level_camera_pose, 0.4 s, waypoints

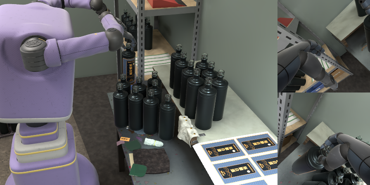R -69 699 1559, 0 100 1, 97 -1 25, 20, tips 19 33 102, 26 69 108, 7 69 108. L -135 696 1751, 0 100 1, -97 0 -24, 83, tips 17 11 104, 26 -92 107, 7 -92 107. Camera 1029, 0 53 85, 100 0 0
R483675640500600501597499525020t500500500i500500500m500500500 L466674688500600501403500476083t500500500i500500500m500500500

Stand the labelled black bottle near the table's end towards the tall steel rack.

R483696640501600501597499525005t501525486i500477492m500488498 L466674688500600501403501476083
